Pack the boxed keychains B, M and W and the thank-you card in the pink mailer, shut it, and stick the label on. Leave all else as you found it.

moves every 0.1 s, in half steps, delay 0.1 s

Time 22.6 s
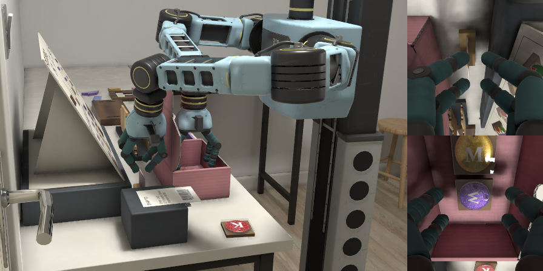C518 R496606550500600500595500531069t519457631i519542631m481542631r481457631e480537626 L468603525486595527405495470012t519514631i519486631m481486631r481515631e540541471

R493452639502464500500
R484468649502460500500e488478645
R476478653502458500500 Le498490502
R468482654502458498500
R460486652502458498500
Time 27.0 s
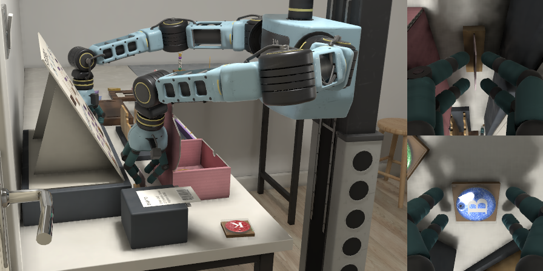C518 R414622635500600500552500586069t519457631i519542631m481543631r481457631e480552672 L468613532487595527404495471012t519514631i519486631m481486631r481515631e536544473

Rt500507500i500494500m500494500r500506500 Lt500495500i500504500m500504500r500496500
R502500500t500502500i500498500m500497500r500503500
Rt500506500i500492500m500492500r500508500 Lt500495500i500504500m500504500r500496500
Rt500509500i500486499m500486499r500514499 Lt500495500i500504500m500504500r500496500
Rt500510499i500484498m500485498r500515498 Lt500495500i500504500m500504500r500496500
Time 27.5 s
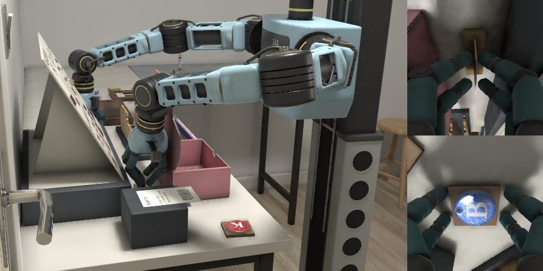C518 R414623636500600500552500586060t519462631i519538631m481537631r481462631e480552672 L468614532487595527404495471003t519509631i519490631m481490631r481511631e536544473

Rt500510499i500485498m500485498r500515498 Lt500496500i500504500m500504500r500496500
Lt500500499i500499500m500505500r500496500
Lt500498499i500502499m500501499r500499499
L502500502t500495498i500507497m500506497r500495497
Lt500492497i500512495m500510495r500490495
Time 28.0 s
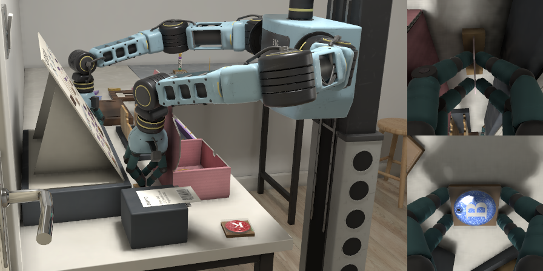C518 R414623636500600500552500586053t519465631i519535631m481534631r481465631e480552672 L468614532487595527404495471000t519506631i519492631m481493631r481507630e536544473

Lt500491496i500514493m500512494r500488494
Li500513494
Lr500489495
R502496500 L502494500
R502474500 L500468498502496500500
R506446498500504500500e502472506 L496436494504486500500
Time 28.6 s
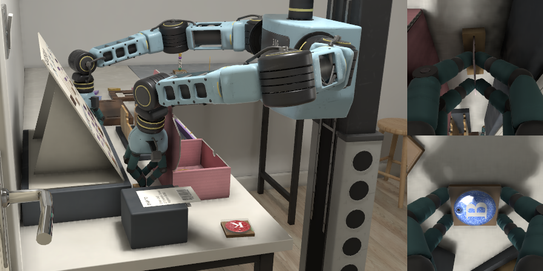C518 R414623636500600500552500586053t519465631i519535631m481534631r481465631e480552672 L468613532487595527405495471000t519505631i519492631m481494630r481507630e536543473

R519424489500520500500e505460518 L489404483514464495500
R539410476500540500500 L480382471524438493500
R558406461500560500500 L478378463533420488500
R572404450500576500500 L480380461539410486500
R579402444500584500500 L484388463543408484500
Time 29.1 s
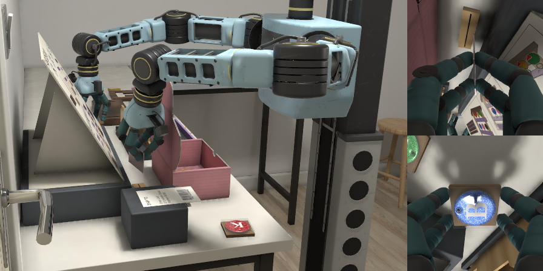C518 R421607631499600500572501569053t519465631i519535631m481534631r481465631e482544677 L465593527479592534422506437000t519505631i519492631m481494630r481507630e543539470

R583402444500588498500 L490398462547406482500
R585400443500580498500 L492402464549408477500
R581406446500568498500 L494408464553410475500
R560430461500546498500 L494410464555412473500
R537460476500526498500 L496410466557416471500
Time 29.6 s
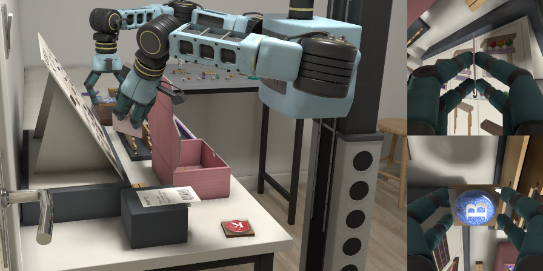C518 R436589620499600500596501526053t519465631i519534631m481534631r481465631e485536680 L462574520467582546475540412000t519505631i519492631m481494630r481507630e552538467

R518482491500512498500 L496402464553426471500
L496400464547438476500e522486497
L497424474531458482500e514486499
Re500494496 L499454484e504486502
L502480494508490496500
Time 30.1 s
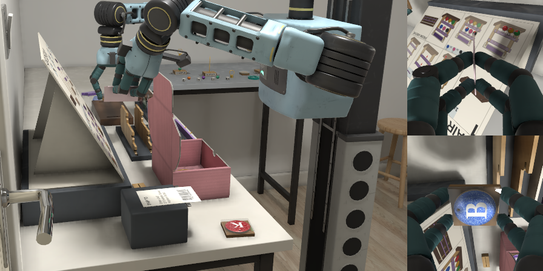C518 R438587619500600500598500521053t519465631i519534631m481534631r481465631e485535680 L461558514459574553515563424000t519505631i519492631m481494630r481507630e556536467

hold
hold
L502498502
B499500500
B492503502
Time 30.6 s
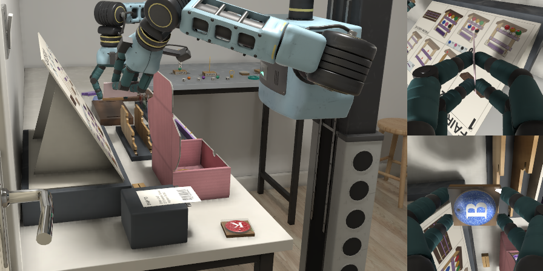C518 R438587619500600500598500521053t519465631i519534631m481534631r481465631e485534680 L461557514458573554517564425000t519505631i519492631m481494630r481507630e557535467

B480507505
B465512508
R512492497 B454515511
B446518513
B444518513
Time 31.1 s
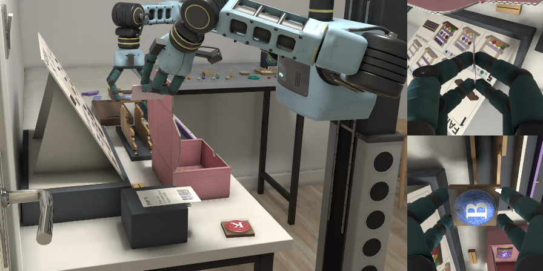C518 R460586612500600500597500525053t519465631i519534631m481534631r481465631e502534675 L488556508456573552519564426000t519505631i519492631m481494630r481507630e581535464

R498502500 B446518513
B452516511
B463512509
B476508506
hold
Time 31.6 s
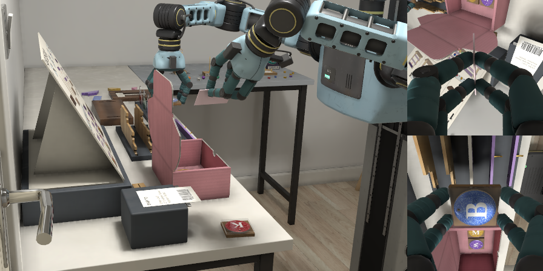C518 R481586606499600500596501528053t519465631i519534631m481534631r481465631e522535670 L511556503454573551522565427000t519505631i519492631m481494630r481507630e608535462

hold
hold
hold
hold
hold
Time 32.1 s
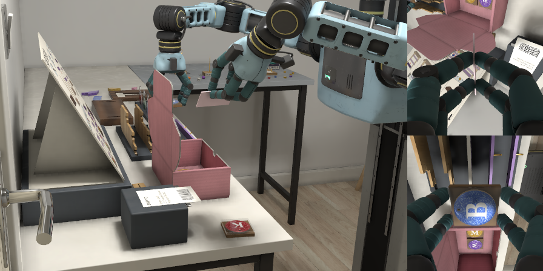C518 R480587606500600500596500528053t519465631i519534631m481534631r481465631e523534670 L510557503455573551522564427000t519505631i519492631m481494630r481507630e609535462

hold
hold
hold
hold
hold
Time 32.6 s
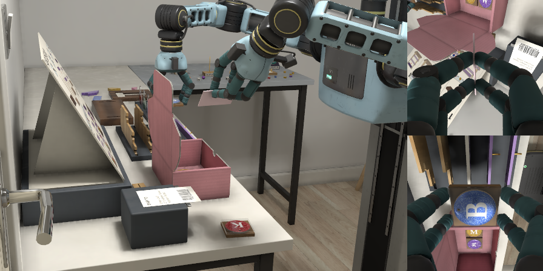C518 R480587606500600500596500528053t519465631i519534631m481534631r481465631e523534670 L510557503455573551522564427000t519505631i519492631m481494630r481507630e609535462

R522510463
R538522426
R548532391
R552536377
R547538371
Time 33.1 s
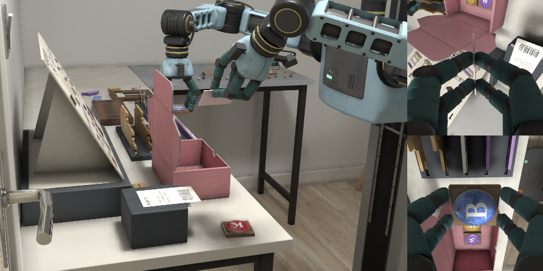C518 R486591593500600500596500528053t519465631i519534631m481534631r481465631e520535661 L510557503455573551522564427000t519505631i519492631m481494630r481507630e609535462

R543538368
R537538366
R531538366
R524536375
R516534389
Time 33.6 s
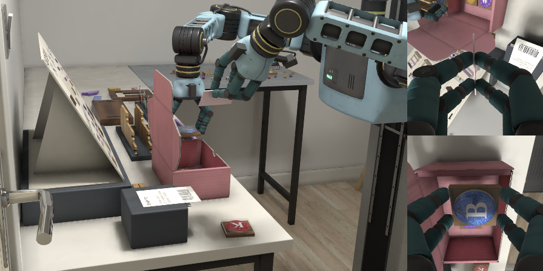C518 R493598567500600501596499528053t519465631i519534631m481534631r481465631e517538640 L511557502455573551522564427000t519505631i519492631m481494630r481507630e609535462

R509536411
R507544436
R504568462
R501588482 Li500514494r500490496
R500590494
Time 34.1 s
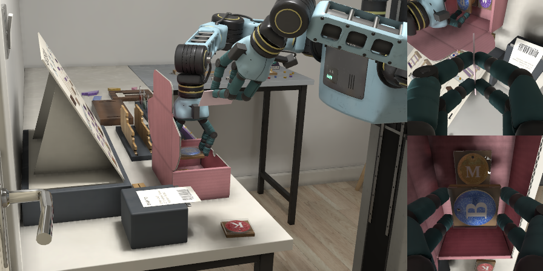C518 R494611554500600500596499528053t519465631i519534631m481534631r481465631e518544626 L511557502455573551522564427000t519505631i519493631m481494630r481507630e609535462

R502576500t500507500i500490499m500490499r500511499
R500550502t500502500i500497500m500497500r500504500
Rt500499500i500501500m500501500r500499500
Rt500497500i500503500m500503500r500497500
Rt500495500i500505500m500505500r500495500
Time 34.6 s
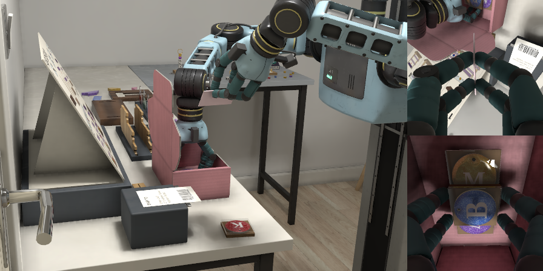C518 R494619554500600500596500528058t519463631i519537631m481537631r481463631e518549625 L511557502455573551522564427000t519505631i519493631m481494630r481507630e609535462

Ri500504500m500504500
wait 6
R502498504
hold
hold
hold
R500454504 L492526538
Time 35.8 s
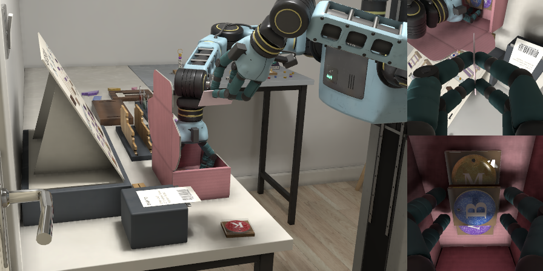C518 R494619554500600500596500528064t519460631i519540631m481540631r481460631e518549626 L511557502455573551522564427000t519505631i519493631m481494630r481507630e609535462

R500412506500496500500t500506500i500494500m500494500r500506500e500450508 L482556573
R505386520498478500500t500512500i500488500m500488500r500512500e495442526 L473580606
R510388538498456500500t500512500i500488500m500488500r500512500e494444544 L472588618
R513404557496430500500t500512500i500488500m500488500r500512500e494456568 L470592622
R510420572496412500500t500512500i500488500m500488500r500512500 L470594624
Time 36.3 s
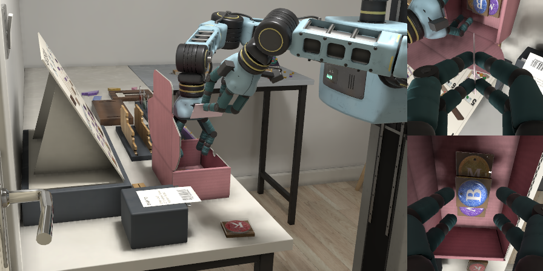C518 R495602558500600499589501545040t519472631i519529631m481528631r481471631e517540632 L505570519455574550522564426000t519505631i519493631m481494630r481507630e601535463

R502432576496400500500t500512500i500488500m500488500r500512500 L470594622
R492438577496396500500t500503499i500495499m500495499r500505499 L470594622
R484442573494392500500t500506498i500490497m500490497r500510497 L472592620
R477442567494392502500t500501499i500498499m500498499r500502499 L474588614
R473444561494392502500t500505500i500494499m500494499r500506499 L477576599
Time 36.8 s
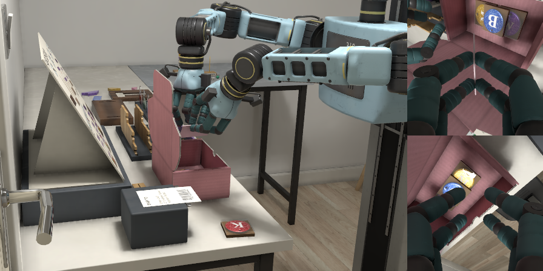C518 R493589572501600495541504591016t519484630i519516630m481516630r481484630e517536647 L499588542455574550522564426000t519505631i519493631m481494630r481507630e585537470

R471446554494394504500t500506499i500492498m500492498r500508498 L482568583e430504546
R470450546494394504500t500500501i500501501m500501501r500500501 L489576557
R470452538492394506500t500501500i500499500m500499500r500501500 L494588534t500493497i500514493
R469454530492392506500t500496501i500504502m500505502r500496502 L499590516
R469456526492392508500t500498501 L502578506t500495498i500511495m500508497r500492497
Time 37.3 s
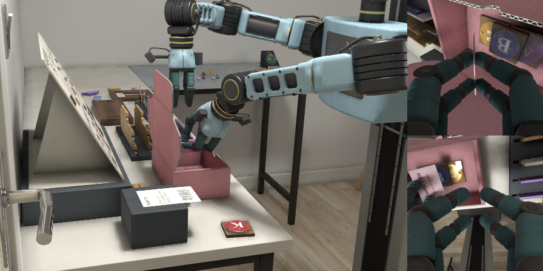C518 R487579580502600491472509595011t519486630i519513630m481513630r481487630e518535654 L496604553455573551522564427000t519505631i519493631m481494630r481507630e575540476

R469458522492392508500i500503501 L504552502t500498499i500504498m500503499r500497499
R469462522493394510500 L504528500t500501500i500499500m500499500r500501500
R467464520491394511500 L502510500t500503500i500496500m500497500r500503500
R465470516491394513500r500499500 Lt500505500i500495500m500495500r500505500
R463476512491394513500 Lt500509500i500492500m500492500r500508500
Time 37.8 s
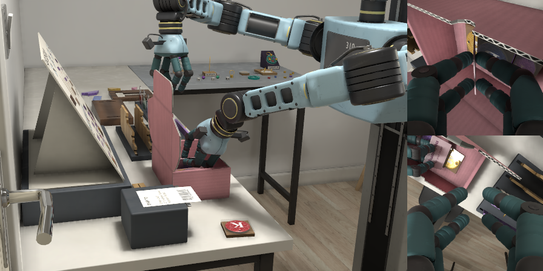C518 R480572584504599488416510553016t519484631i519516631m481516631r481485631e518535654 L496611553455573551522564427003t519509631i519489631m481491631r481510631e574542477

R460484508491394515500 L504496498t500507500i500495500m500494500r500505500
R460492504491394515500 L513480489t500504500
R460502500491396515500 L521462479498502502500t500502500i500499500m500498500r500502500
R462518492493414512500 L523442475490512509500
R463530486495436510500 L517430473481528515500
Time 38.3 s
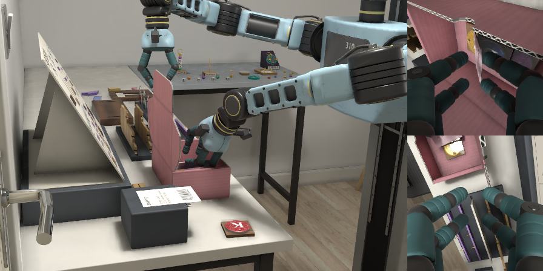C518 R472571584505599484401503487016t519484631i519516631m481516631r481484631e517536650 L498606550454573550520564426015t519516631i519484631m481484631r481515631e577541474

R473530485496462506500 L511436475465554528500
L505448474452576539500
L503460472442592545500
L502464470438600549500
L504466470438604549500e502492500
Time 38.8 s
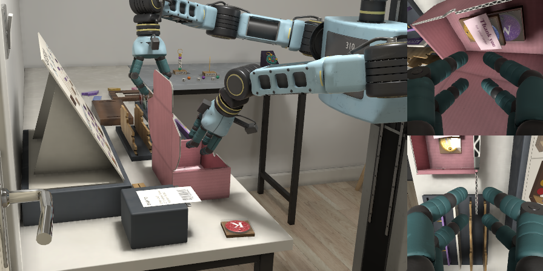C518 R468575582505598483404500471016t519484631i519516631m481516631r481484631e517538646 L499596545460578548469537413016t519516631i519484631m481484631r481516631e581538472

L504468470438606549500e500488502
L504466470440608547500
L505466472440610547500
L507464472444612545500
L507464472446614543500
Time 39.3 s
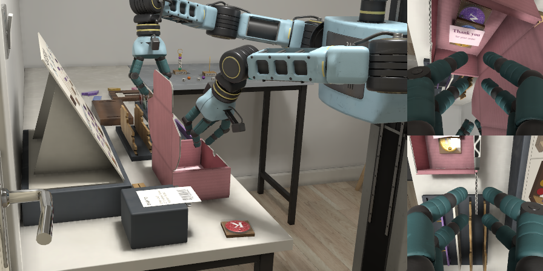C518 R468575582505598483404500471016t519484631i519516631m481516631r481484631e517538646 L500590539466584542413488453016t519516631i519484631m481484631r481516631e581537472

L506464470448614541500
L504464470450616541500
L502462470452618539500
L500462470454618536500e492486508
L500462468456620534500
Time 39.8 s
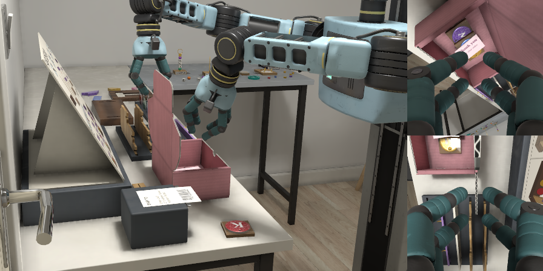C518 R468575582505598483404500471016t519484631i519516631m481516631r481484631e517538646 L501583532474590536414461533016t519516631i519484631m481484631r481516631e581536473

L498462466458620532500
L498462468460622530500
L496464468462624530500
L494466468465624528500
L490468468467626526500
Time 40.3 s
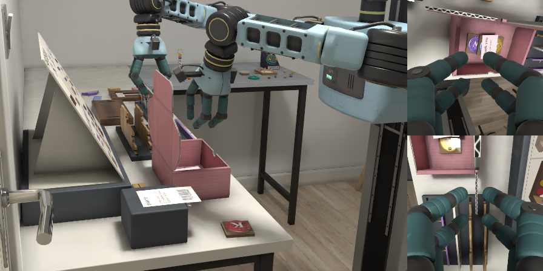C518 R468575582505598483404500471016t519484631i519516631m481516631r481484631e517538646 L500576526481594529476467591016t519516631i519484631m481484631r481516631e578534475

L488470469467626524500
L484474471469626524500e473490525
L481480473473628521500
L479484475475628519500
L475492477477630517500
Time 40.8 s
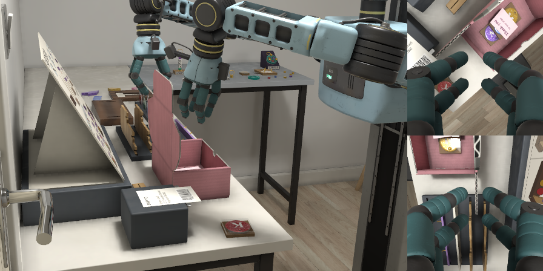C518 R468575582505598483404500471016t519484631i519516631m481516631r481484631e517538646 L497572520489597523557487581016t519516631i519484631m481484631r481516631e573533479

L469500480479624515500
L459512486483602513500
L453522490486572509500
L464522496492542504500
hold
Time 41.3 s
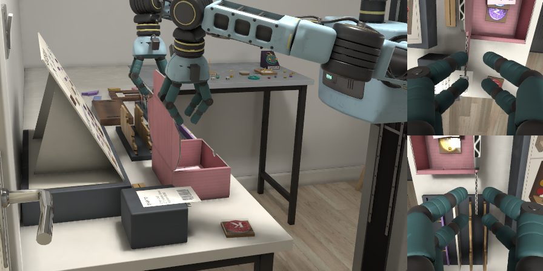C518 R468575582505598483404500471016t519484631i519516631m481516631r481484631e517538646 L489575516496598517595499531016t519516631i519484631m481484631r481516631e565534487

L492504498498508502500
L500500500
hold
hold
hold
hold
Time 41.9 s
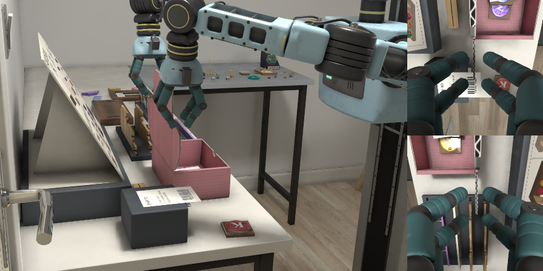C518 R468575582505598483404500471016t519484631i519516631m481516631r481484631e517538646 L488575516495599517596500529016t519516631i519484631m481484631r481516631e564534489

R502498500
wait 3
R504514496 L500514502
R506530494 L500530504
R506544492 L498544506
R506548492t500505500i500496500m500495500r500504500e500516502 L498546506t500495500i500505500m500505500r500496500
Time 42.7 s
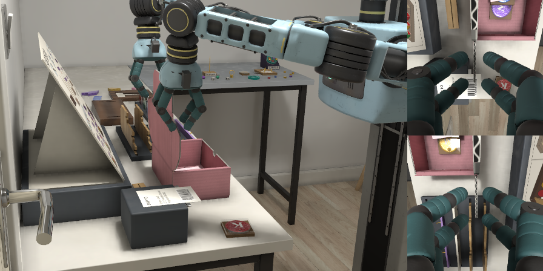C518 R468578581505598484404500471016t519484631i519516631m481516631r481484631e516539646 L488578517495599517596500529016t519516631i519484631m481484631r481516631e564536488

R506536494 L500534506
Rt500505500i500496500r500504500 L502520504t500495500i500505500r500496500
R504506500t500506500i500496500m500495500r500505500 Lt500495500i500505500m500505500r500496500
Rt500505500i500496500m500495500 Lt500495500i500505500m500505500r500496500
Rt500506500i500496500r500505500 Lt500495500i500505500m500505500r500496500
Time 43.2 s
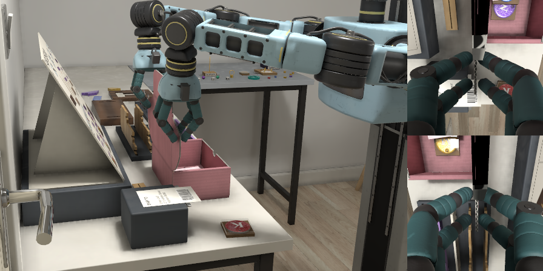C518 R468583581505598483404500471002t519492631i519511631m481510631r481490631e516540647 L487583517495599516596500529002t519509631i519491631m481491631r481510631e564538488

R504500500500504500500i500496500r500505500 L504500502500496500500t500499500i500505500m500505500r500496500
R508500502500520500500t500500499i500501500m500501500r500505500 L508500504500480500500i500500499m500500499r500495500
R514500503500540500500t500504498i500496498m500495498r500503498 L514500505500462500500t500496498i500506497m500505498r500496498
R520500503500558500500t500508496i500490495m500488495r500508496 L518500509500444500500t500491496i500511494m500511495r500491495
R524500503500568500500t500512494i500484492m500481491r500512493 L523500511500432502500t500488494i500517491m500518491r500487492e519488477
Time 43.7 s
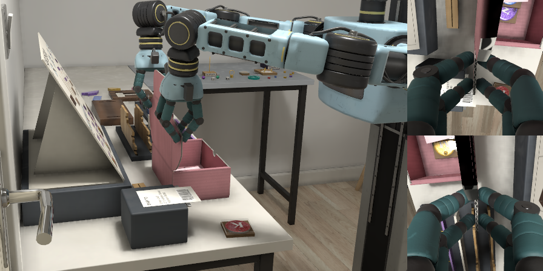C518 R470583581502599483401500487000t519494631i519509631m481509631r481494630e517540649 L489583518493599515590500543000t519508631i519493631m481492631r481507631e565537486

R528498501498574502500r500513493 L525498515500424504500i500517492r500487493
R530498498496576504500 L527498517500422504500
R534500496496578506500t500511495r500512494 L527500521500422508500t500489495i500515493
R536502496494580508500 L527502523501422510500r500488494
R536502494493580510500 L525502525503422512500
